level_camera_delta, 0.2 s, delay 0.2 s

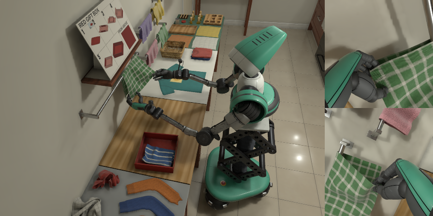R -116 1005 1426, -87 -11 -48, -49 23 84, 0, tips 15 43 124, 22 51 126, 6 47 123, -13 47 122, -28 49 109. L -251 1040 1256, -31 -21 93, 95 -14 28, 39, tips 15 -20 124, 21 -74 125, 4 -74 125, -12 -75 121, -28 -76 109. Base. Camera 1303, -4 68 73, 100 6 0

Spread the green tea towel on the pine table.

R500500500500500500500t506543473i496473486m499492496r500501500l500500500 L500500500500500500489t500496500i500508500m500508500r500507500l500508500 B500500500
